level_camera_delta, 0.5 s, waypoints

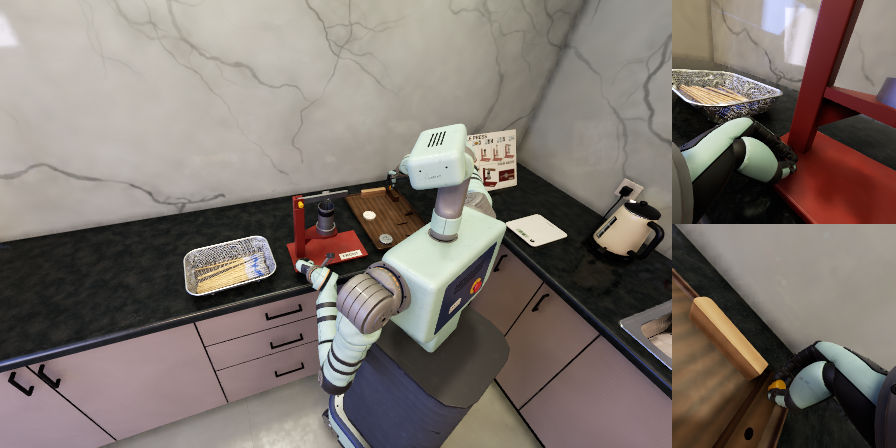R 318 865 1346, 0 100 0, -35 0 94, 10, tips 13 28 104, 18 50 105, 3 51 105. L -66 890 836, 14 56 81, 98 1 -17, 0, tips 12 -35 103, 18 -42 105, 4 -41 103. Base. Camera 918, 3 64 77, 100 -5 0

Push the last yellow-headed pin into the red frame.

R500501501500500500490t500510497i500494498m500496499 L501510499498500499500t500498500i500501500m499500502 B500500500
